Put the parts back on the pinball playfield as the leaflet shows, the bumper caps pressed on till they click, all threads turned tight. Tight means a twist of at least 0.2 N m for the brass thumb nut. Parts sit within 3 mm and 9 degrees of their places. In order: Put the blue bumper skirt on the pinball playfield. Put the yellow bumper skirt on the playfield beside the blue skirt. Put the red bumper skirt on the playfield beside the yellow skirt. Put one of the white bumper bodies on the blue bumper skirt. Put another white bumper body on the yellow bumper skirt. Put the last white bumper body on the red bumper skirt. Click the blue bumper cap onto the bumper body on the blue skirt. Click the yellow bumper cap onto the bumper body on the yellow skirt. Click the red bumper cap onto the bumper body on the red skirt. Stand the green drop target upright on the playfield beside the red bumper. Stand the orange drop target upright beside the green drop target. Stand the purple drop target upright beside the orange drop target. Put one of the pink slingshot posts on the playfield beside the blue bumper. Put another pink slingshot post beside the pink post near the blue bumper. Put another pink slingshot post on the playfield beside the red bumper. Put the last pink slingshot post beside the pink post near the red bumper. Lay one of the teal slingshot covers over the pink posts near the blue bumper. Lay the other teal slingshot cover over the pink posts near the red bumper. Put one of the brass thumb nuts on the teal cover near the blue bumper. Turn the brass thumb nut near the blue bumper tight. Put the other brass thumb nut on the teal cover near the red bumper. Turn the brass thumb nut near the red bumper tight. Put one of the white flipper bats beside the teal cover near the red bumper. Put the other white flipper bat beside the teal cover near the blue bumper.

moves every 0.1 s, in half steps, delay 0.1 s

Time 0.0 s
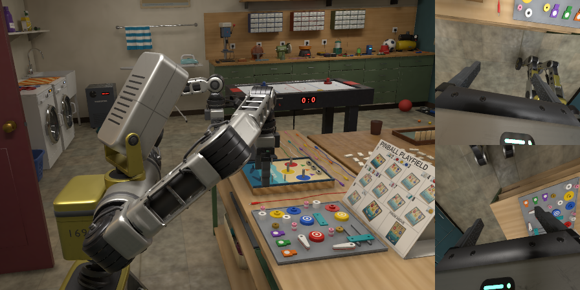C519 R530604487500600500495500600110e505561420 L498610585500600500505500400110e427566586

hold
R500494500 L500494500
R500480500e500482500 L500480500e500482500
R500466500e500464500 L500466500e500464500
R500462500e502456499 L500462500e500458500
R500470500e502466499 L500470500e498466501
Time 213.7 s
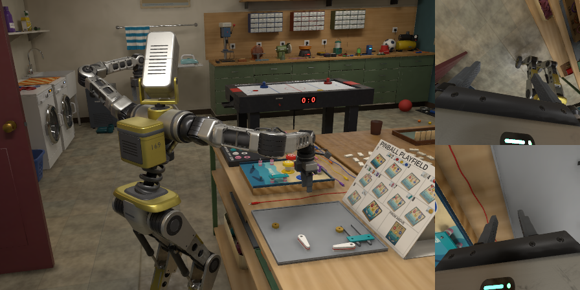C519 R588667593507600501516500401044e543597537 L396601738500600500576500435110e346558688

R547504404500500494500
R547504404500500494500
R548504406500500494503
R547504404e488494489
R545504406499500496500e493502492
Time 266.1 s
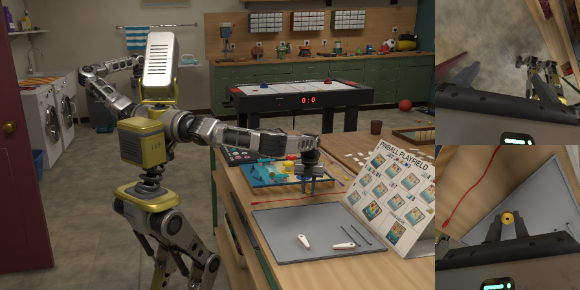C519 R587670594500600499596500471026e544598538 L397601738500600500576500435110e346558688

R475492563500464500500
R477490562500462500500
R477492562500462500500
R475490563501462502500
R475490563501462502500
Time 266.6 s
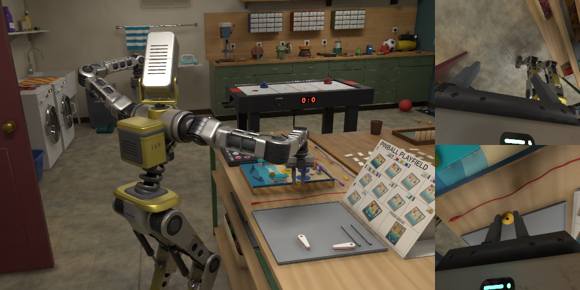C519 R580667611500600500600500506026e549606545 L397601738500600500576500435110e346558688

R475492563500464500500
R475492563500464500500
R475490563500462500500
R475490563500462500500
R475492563502462499500
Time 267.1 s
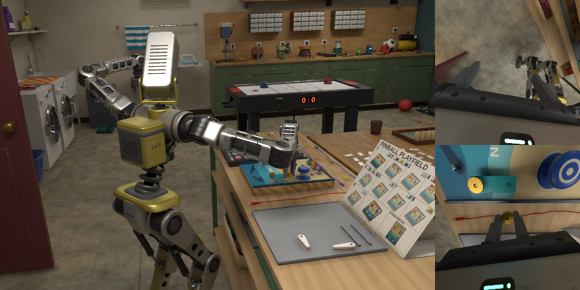C519 R573664628500600500591500541026e553614558 L397601738500600500576500435110e346558688

R475492563502462499500
R477490562500464500500
R475490563500464500500
R475492563500462500500
R475490563500462500500
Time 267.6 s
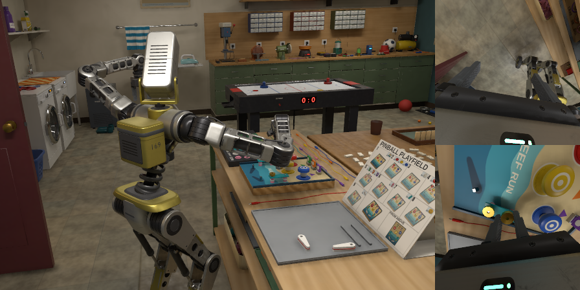C519 R567662646500600500571500570026e556619574 L397601738500600500576500435110e346558688

R475490563500462500500
R477490562500464500500
R477492562500464500500
R475490563503462500500
R475490563502462499500
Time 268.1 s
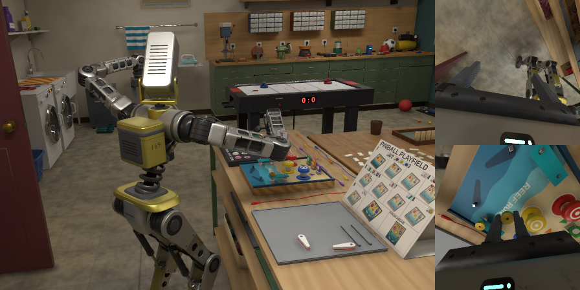C519 R560660663500600500543500590026e556620591 L397601738500600500576500435110e346558688

R475490563500462500500
R475490563500462500500
R475492563500464500500
R475496563500464500500
R476500561502462499500
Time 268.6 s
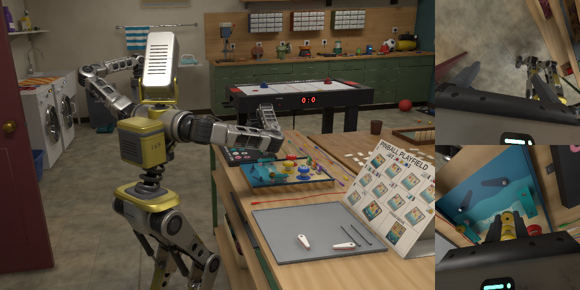C519 R554657680500600499508501600026e552618608 L397601738500600500576500435110e346558688

R479514552502464499500
R484526540501470502500
R493526522501478502500
R497520508500486500500
R500512503
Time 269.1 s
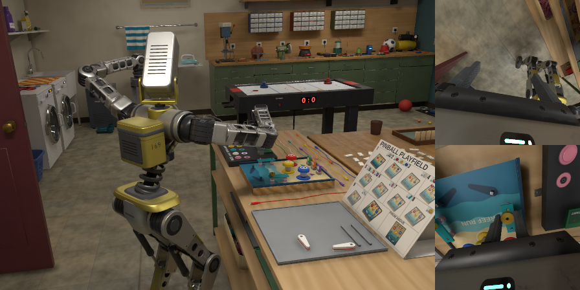C519 R549662691500600500481500598026e548617619 L397601738500600500576500435110e346558688

hold
hold
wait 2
R500508497502500499500
R500518497
R502520499
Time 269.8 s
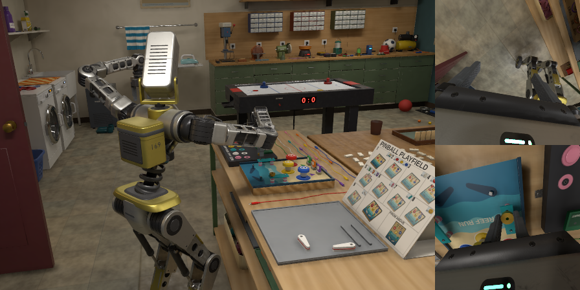C519 R549664691501600501479500598026e547618619 L396601738500600500576500435110e346558688

R500518500
R498514501
R500512500499500498500
hold
hold
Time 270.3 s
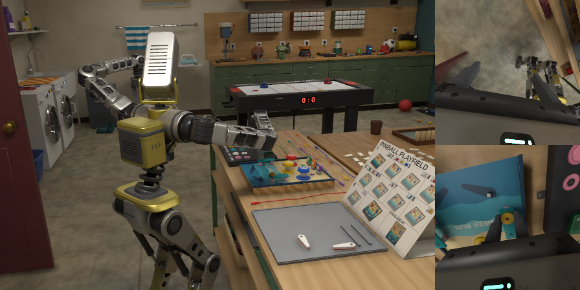C519 R550668691501600501479500598026e547620619 L396601738500600500576500435110e346558688

R500502500498512501500
R500502500500528503500
R500502500500558503500
R500502500498586501500
R500502500500600500500
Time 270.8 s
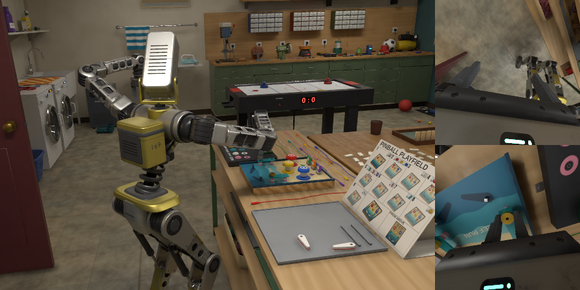C519 R549668691500600500511500599025e547620619 L396601738500600500576500435110e346558688

R500502500500602500500
R500502500500602500500
R500502500500602500500
R500502500500602500500e490520503
R500502500500600500500
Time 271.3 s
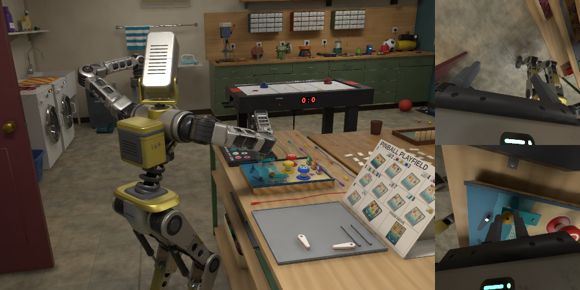C519 R549668691500600500587500549025e545623619 L396601738500600500576500435110e346558688

R501502502500600500500
R501502502500602500500
R501500502500602500500
R500500500500602500500
R502500499500602500500
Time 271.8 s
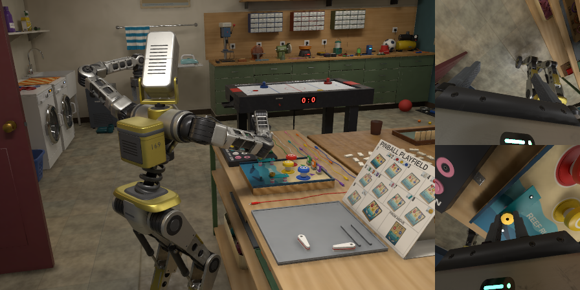C519 R549668691500600500591500458025e543627620 L396601738500600500576500435110e346558688

R502500499500602500500
R502500499500602500500e497506503
R500500500500602500500
R500500500500602500500e501496502
R500500500500602500500
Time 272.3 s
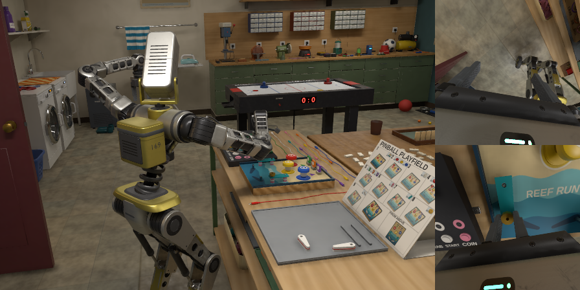C519 R549668691500600500518500402025e542629621 L396601738500600500576500435110e346558688

R502500499500602500500e501498502
R502500499498602501500
R500500500500602500500
R500500500500596500500
R500500500500560500500
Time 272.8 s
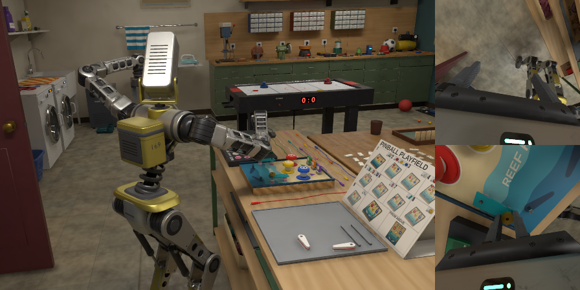C519 R549668691500600500431500428025e541630621 L397601738500600500576500435110e346558688

hold
hold
R500500500500500500500
R500500500500492500510
R500500500500454500500
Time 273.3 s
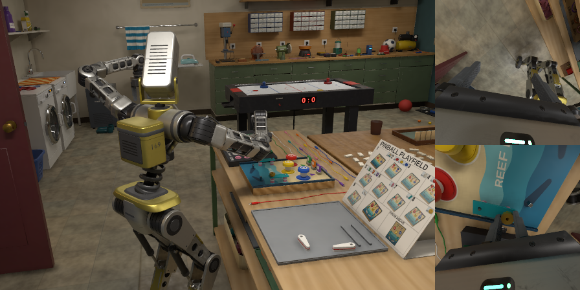C519 R549668691500600500420500441025e540631621 L396601738500600500576500435110e346558688

R500500500500414500500
R502500499500394500500
R502500499500390500500
R500500500500390500500
R500500500500390500500
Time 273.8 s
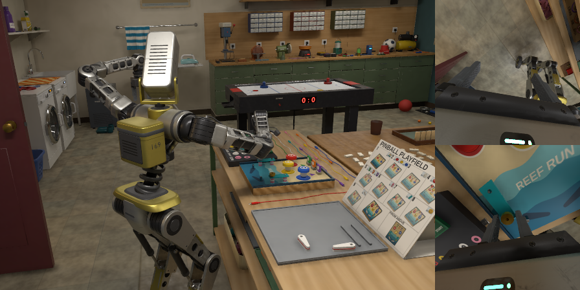C519 R549668691500600500491500400035e543627620 L397601738500600500576500435110e346558688

R500500500500390500500
R500500500500388500500
R500500500500388500500
R500500500500390500500
R501500502500390500500
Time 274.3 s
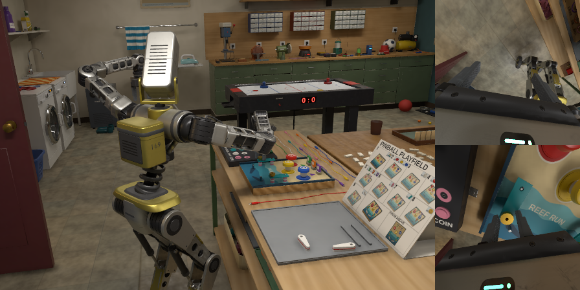C519 R549668691500600500581500441035e545623619 L396601738500600500576500435110e346558688

R500500500500390500500
R500500500500390500500
R498498501500390500500
R500500500500390500500
R500500500500390500500e502496499
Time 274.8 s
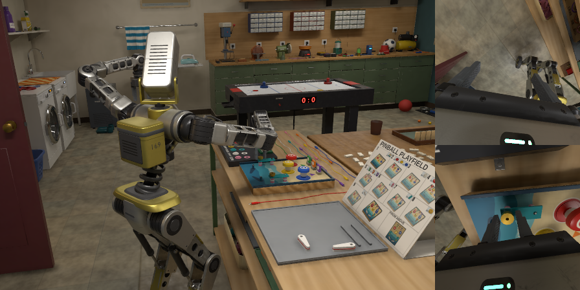C519 R549668691500600500592500539035e547619619 L396601738500600500576500435110e346558688

R500500500500390500500
R500500500498388501500
R500500500500388500500
R500500500500390500500
R500500500500390500500
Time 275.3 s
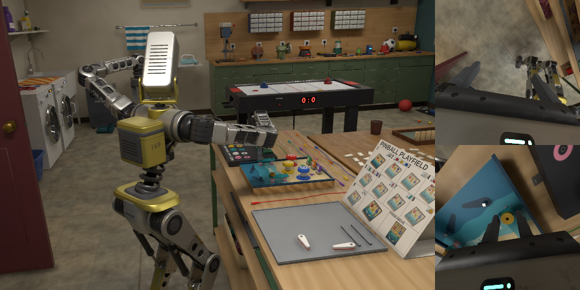C519 R549668691500600500513500599035e548617619 L396601738500600500576500435110e346558688

R500500500500390500500
R500500500500390500500
R500498500500390500500
R500500500500390500500
R500500500500396500500
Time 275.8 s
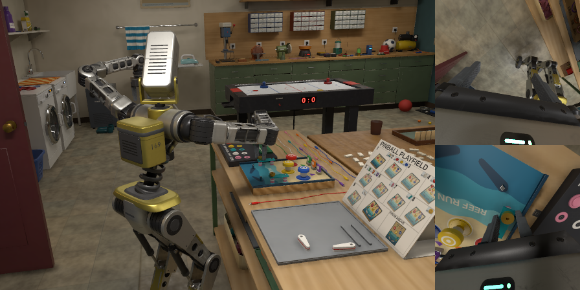C519 R549668691500600500422500562035e549614619 L396601738500600500576500435110e346558688

R500500500500428500500
R500500500500474500482
R500500500500536500500
R500500500500586500500
R502500499500608500500e497514503
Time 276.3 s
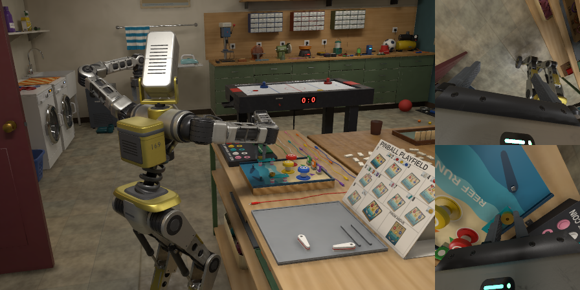C519 R549668691500600500410500545025e549613619 L396601738500600500576500435110e346558688

R502500499500610500500
R500500500500612500500
R500500500500612500500
R500500500500612500500
R502500499500612500500
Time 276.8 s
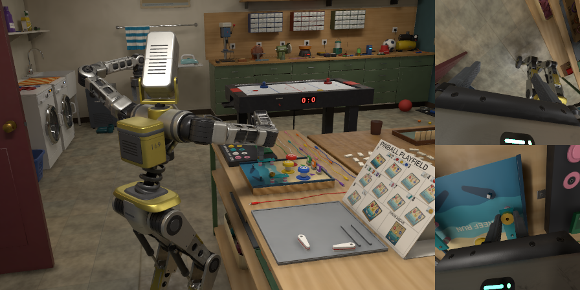C519 R549668691500600500493500600025e548616619 L396601738500600500576500435110e346558688

R502500499500612500500
R500500500500612500500
R500500500500612500500
R500500500500612500500e494516502
R500500500500612500500
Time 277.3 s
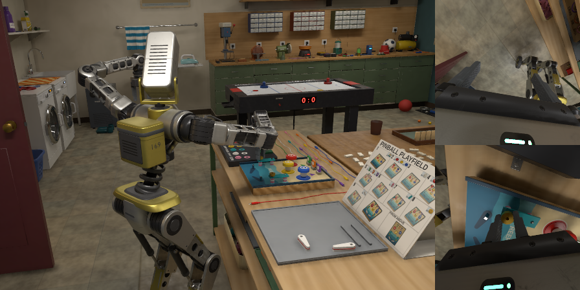C519 R549668691500600500583500556025e547618619 L396601738500600500576500435110e346558688

R500500500500612500500
R501500502500612500500
R501498502500612500500
R501498502500612500500
R501498502500612500500
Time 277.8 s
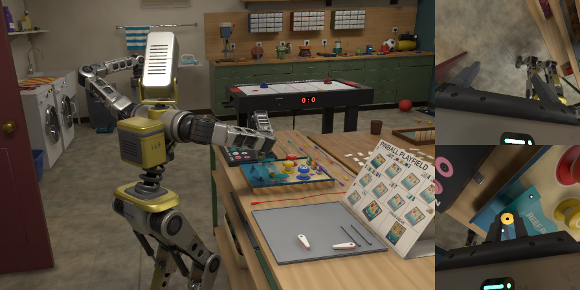C519 R549668691500600499590500457025e546621619 L396601738500600500576500435110e346558688

R501498502502612499500
R503498500502610499500e491518502
R503498500500610500500
R503498500500612500500
R503498500500614500500
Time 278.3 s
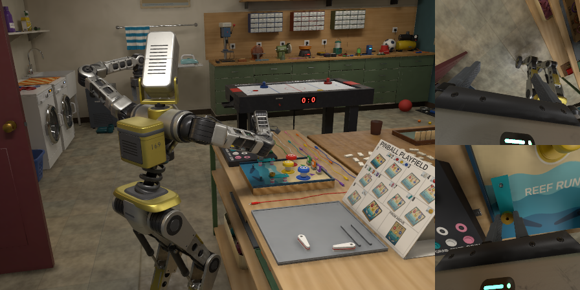C519 R549668691500600500509500400025e544625620 L396601738500600500576500435110e346558688

R503498500500612500500
R503498500500612500500
R502498499500604500500
R502498499499566498500
hold
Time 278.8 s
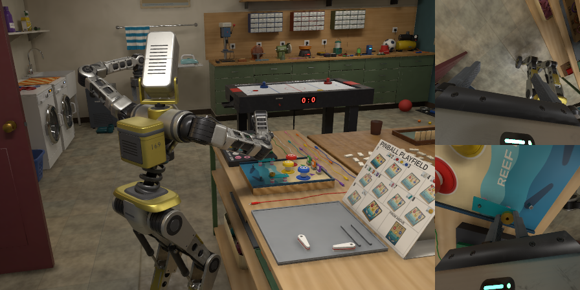C519 R549669691500600500422500438025e542629621 L396601738500600500576500435110e346558688

R502498499500504500500
hold
R502498499500492500510
R502498499500454500500
R502498499500412500500e507490496
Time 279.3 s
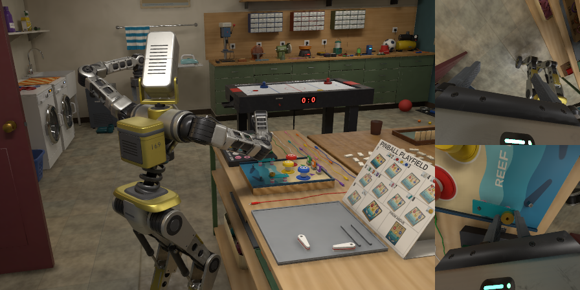C519 R549668691500600500423500437035e541629621 L397601738500600500576500435110e346558688

R500500500500392500500
R500500500500388500500
R500500500500390500500
R500500500500390500500
R498500501500390500500
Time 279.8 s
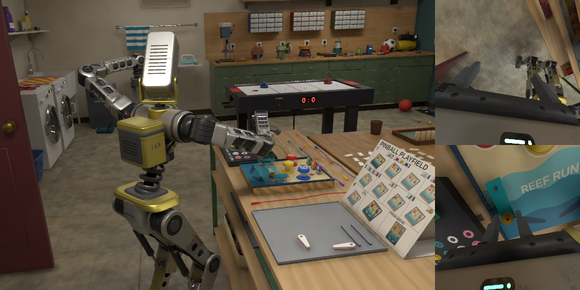C519 R550668691500600500511500401035e544626620 L397601738500600500576500435110e346558688

R498500501500390500500
R500500500500390500500
R502500499501388502500
R500500500501388502500
R500500500502390499500e505494496
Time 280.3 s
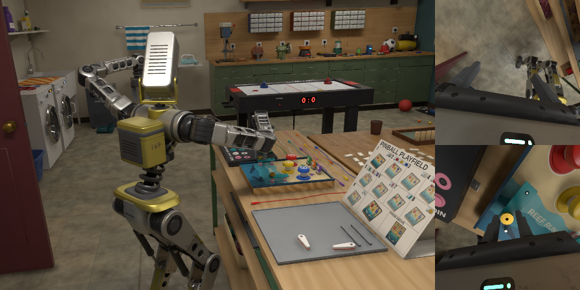C519 R550668691500600500591500459035e546621619 L396601738500600500576500435110e346558688

R500498500502390499500
R500500500500390500500
R500500500500390500500
R500500500500390500500
R500500500500390500500
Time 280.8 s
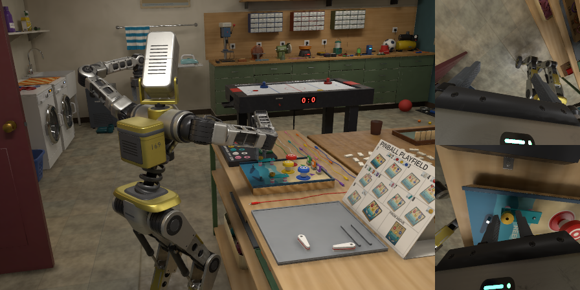C519 R549668691500600500582500557035e547619619 L396601738500600500576500435110e346558688

R500500500500390500500
R500500500500388500500
R500500500500388500500
R500500500500390500500
R500500500500390500500
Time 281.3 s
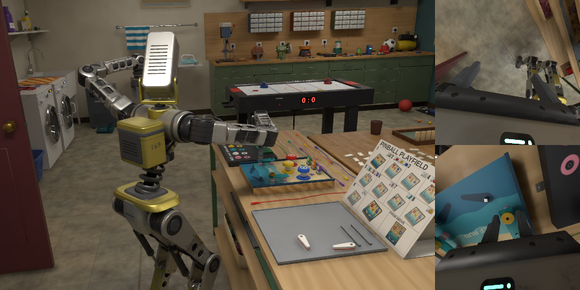C519 R549668691500600500493500600035e548615619 L396601738500600500576500435110e346558688

R500500500500390500500
R500500500500390500500
R500500500500390500500e500498500
R500500500500396500500
R500500500500428500500
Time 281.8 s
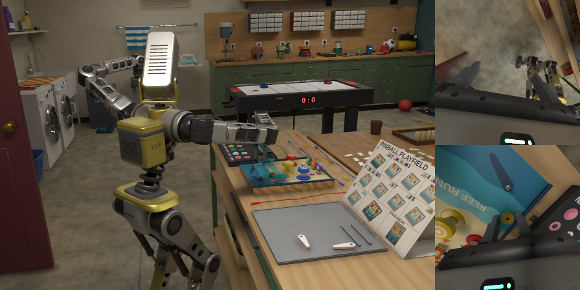C519 R549668691500600500411500546035e549613619 L396601738500600500576500435110e346558688

R500500500500474500482
R500500500500536500500
R500500500500586500500
R500500500500608500500
R500500500500612500500
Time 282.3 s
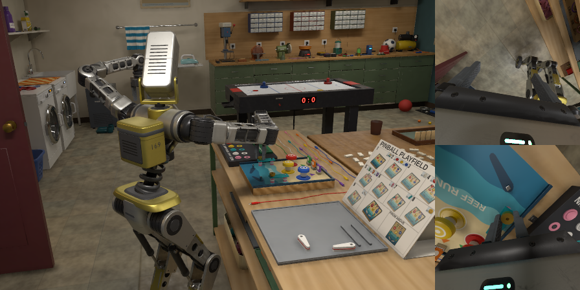C519 R549668691500600500421500562025e549614619 L396601738500600500576500435110e346558688

R502500499500612500500
R502500499500612500500
R502500499500612500500
R502498499500612500500e496516501
R500498500498612501500
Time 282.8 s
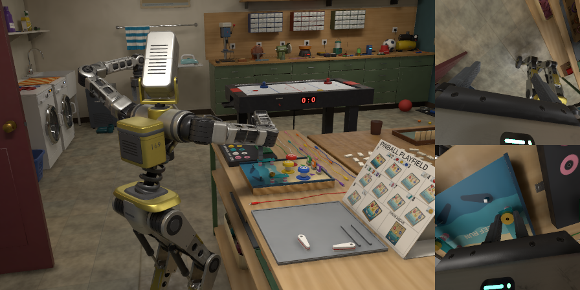C519 R549668691500600500514500599025e548616619 L396601738500600500576500435110e346558688

R500500500498612501500
R500498500500610500500
R500498500500612500500
R500498500500612500500
R500498500500612500490
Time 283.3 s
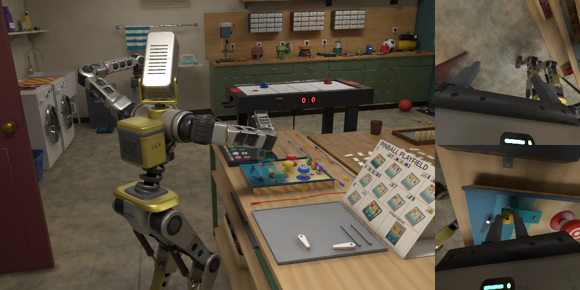C519 R549668691500600500593500538025e547619619 L397601738500600500576500435110e346558688

R501498502500612500500
R501498502500612500500
R501498502500612500500
R501498502500612500500
R501498502500612500500e490518503
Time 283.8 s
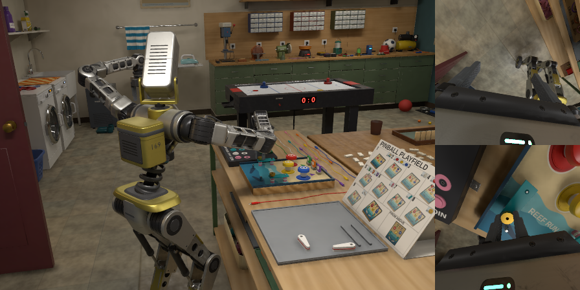C519 R549668691500600500579500439024e546622619 L396601738500600500576500435110e346558688

R503498500500612500500
R503498500500612500500
R503498500500612500500
R503498500500612500500
R503498500500612500500
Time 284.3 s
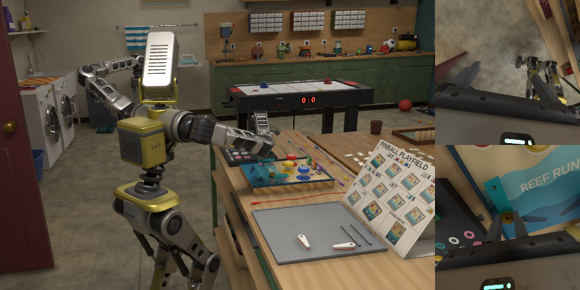C519 R549669691500600500487500401024e544626620 L396601738500600500576500435110e346558688

R503498500500612500500
R502498499500604500500
R502498499500566500500
hold
R502498499500504500500
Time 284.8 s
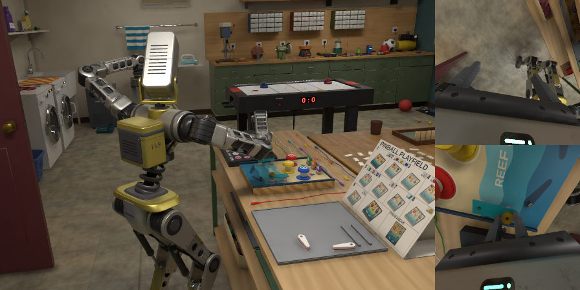C519 R549669691500600500419500441024e541629621 L397601738500600500576500435110e346558688

hold
hold
R502498499500452500510
R502498499500406500500e507490496
R502498499500390500500
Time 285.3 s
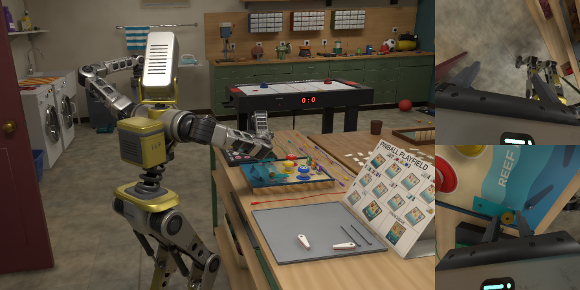C519 R550668691500600500435500424034e542629621 L397601738500600500576500435110e346558688

R500502500500390500500
R500500500500390500500
R500500500500390500500
R498500501500388500500
R500500500500388500500
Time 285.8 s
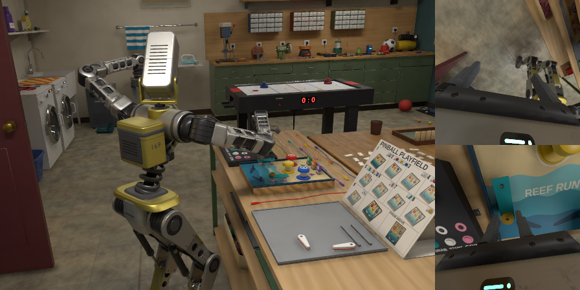C519 R550668691500600500531500405034e544625620 L397601738500600500576500435110e346558688

R500500500500390500500
R500500500500390500500
R500500500500390500500
R500500500500390500500
R500498500500390500500e503494497
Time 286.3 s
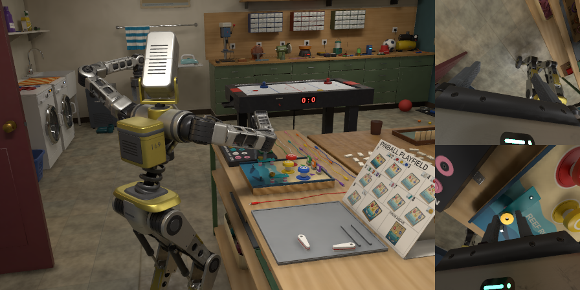C519 R550668691500600500598500478034e546620619 L396601738500600500576500435110e346558688

R500500500500390500500
R500500500501390502500
R500500500501388502500
R500500500500388500500
R500500500500390500500
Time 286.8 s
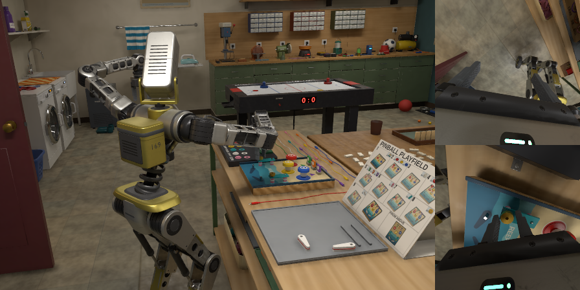C519 R549668691500600500568500573034e547618619 L397601738500600500576500435110e346558688

R500498500500390500500
R500500500500390500500
R500500500500390500500
R500500500500390500500
R500500500500390500500
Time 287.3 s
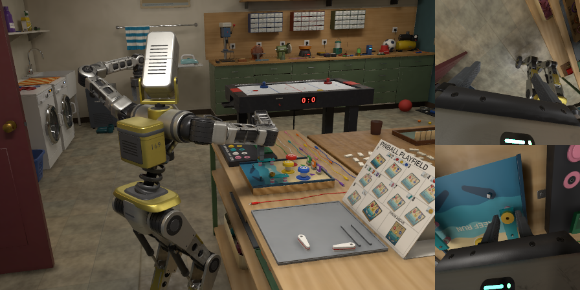C519 R550668691500600500473500596034e548615619 L396601738500600500576500435110e346558688

R500500500500388500500
R500500500500388500500
R500500500500396500500
R500500500500430500500
R500500500500474500482
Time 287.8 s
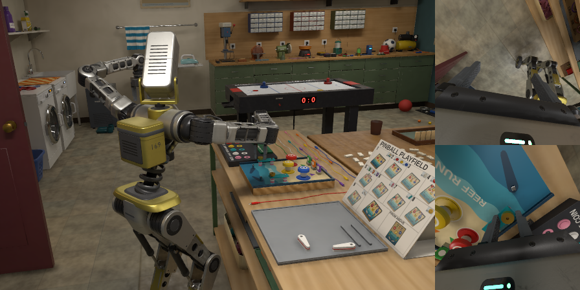C519 R549668691500600500405500531034e549613619 L396601738500600500576500435110e346558688

R500500500500536500500
R502500499500586500500e497514500
R502500499500608500500
R500500500500612500500
R500500500500612500500
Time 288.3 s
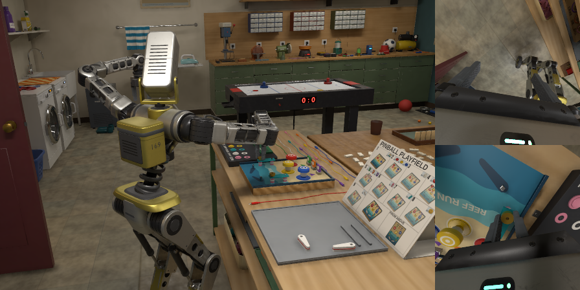C519 R549668691500600500436500577026e549614619 L396601738500600500576500435110e346558688

R500500500500612500500
R500500500500612500500
R500500500500612500500
R500500500500612500500
R500500500500612500500
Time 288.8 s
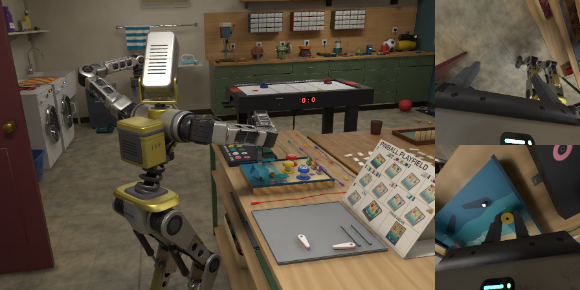C519 R549668691500600500534500594026e548616619 L397601738500600500576500435110e346558688

R500500500500612500500
R500500500500612500500
R500500500500612500500
R500498500500610500500e494514502
R500498500500610500500
